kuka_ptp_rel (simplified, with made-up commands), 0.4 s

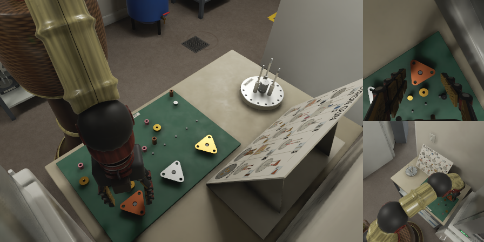R joints 13 43 33 68 0 36 17, 678 -144 68, -1 0 -100, -50 -87 0, 72. Torso joints 411. Base. Camera 935 -236 666, -45 44 -78, 68 73 2

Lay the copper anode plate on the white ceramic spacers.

PTP_REL {A1 -0.18, A2 0.09, A3 -0.02, A4 -0.09, A5 0.00, A6 0.01, A7 0.18}
